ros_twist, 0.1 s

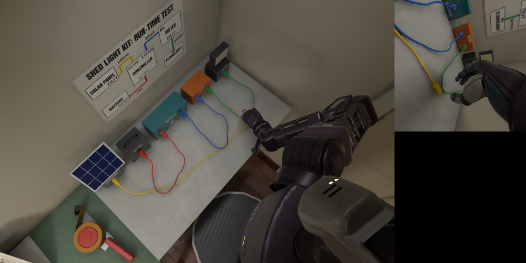R 198 -421 68, -8 -53 -84, 95 -31 10, 27, tips 12 20 104, 20 59 105, 5 59 105, -9 34 56, -18 33 50. Base. Camera 227 45 1075, 14 -30 -94, -91 -41 0

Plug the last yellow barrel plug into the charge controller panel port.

twist: {linear: {x: -0.004, y: 0.014, z: -0.035}, angular: {x: 0.20, y: -0.02, z: -0.09}}
gripper: {position: 0.026}
thumb: {thumb_x: 0.000, thumb_y: 0.000, thumb_z: 0.000}
index: {index_x: 0.000, index_y: 0.000, index_z: 0.000}
middle: {middle_x: 0.000, middle_y: 0.000, middle_z: 0.000}
ring: {ring_x: 0.000, ring_y: 0.000, ring_z: 0.000}
little: {little_x: 0.000, little_y: 0.000, little_z: 0.000}
cmd_vel: {linear: {x: 0.000, y: 0.000}, angular: {z: 0.00}}
